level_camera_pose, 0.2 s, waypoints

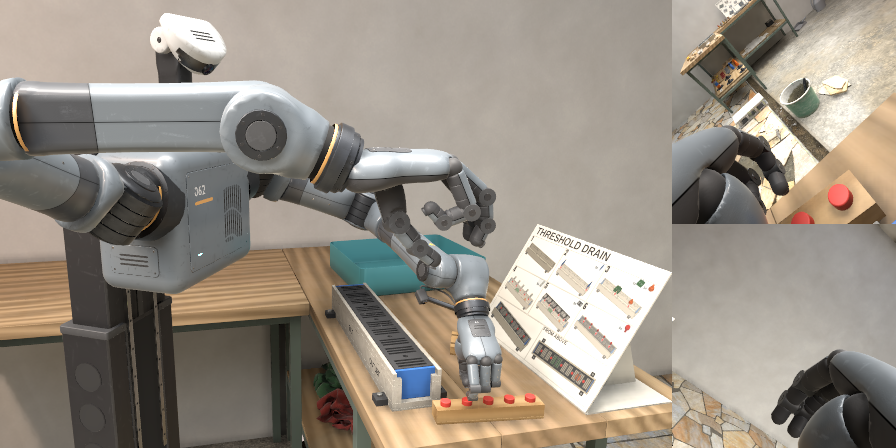R 117 139 551, 49 87 7, 86 -50 11, 31, tips 17 23 124, 26 71 124, 6 70 124, -13 40 66. L 246 514 921, 0 100 -3, -10 3 99, 16, tips 17 -24 108, 26 -69 109, 6 -44 75, -13 -40 67. Base. Camera 565, 0 21 98, 100 0 0
R529535388549587507586450511031t500500500i500500500m500500500r500500500 L561629480500600497490503599016t500500500i500500500m500500500r500500500 B500500500

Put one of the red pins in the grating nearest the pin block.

Ri499499500 L562629480500600497490503599016i500501500
